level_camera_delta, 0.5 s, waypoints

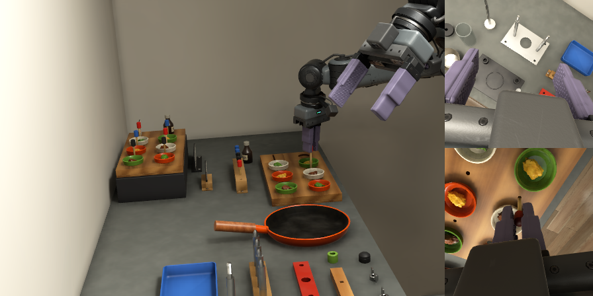R 203 578 1782, -7 99 8, 78 0 62, 12. L 187 253 976, -63 71 -32, -44 0 90, 94. Base. Camera 673, -2 30 95, 100 7 0

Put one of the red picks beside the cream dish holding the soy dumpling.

R499506502500500500497 L500500500 B500500500
